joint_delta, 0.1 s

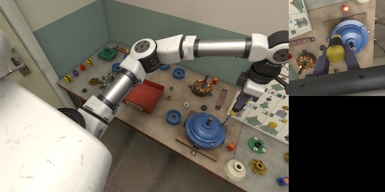R joints 0 107 79 76 75 105 9, 675 -368 1035, -1 1 -100, -100 -2 1, 30. Torso joints 572. Base. Camera 199 -266 1499, 54 34 -77, 53 -85 -1

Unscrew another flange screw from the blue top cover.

R503490490500512508797490 T502 B500500500
